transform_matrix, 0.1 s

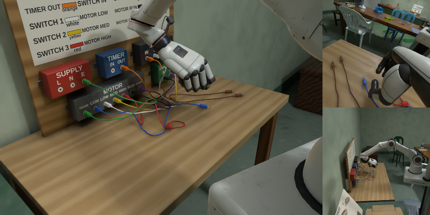R 658 -112 95, 12 -32 -94, -91 -41 2, 10, tips 25 44 154, 25 89 156, 9 61 105, -14 57 94, -30 56 84. Base. Camera -73 384 497, 79 -38 -48, -45 -89 -4
matrix: 0.395 -0.911 0.122 0.658 -0.853 -0.413 -0.319 -0.112 0.341 0.022 -0.940 0.095; gripper: 0.010; thumb: 0.025 0.044 0.154; index: 0.025 0.089 0.156; middle: 0.009 0.061 0.105; ring: -0.014 0.057 0.094; little: -0.030 0.056 0.084
base: 0.000 0.000 0.000

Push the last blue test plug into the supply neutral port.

matrix: 0.264 -0.960 0.096 0.663 -0.876 -0.280 -0.392 -0.111 0.403 0.020 -0.915 0.073; index: 0.024 0.089 0.157; middle: 0.008 0.062 0.105; ring: -0.014 0.058 0.093
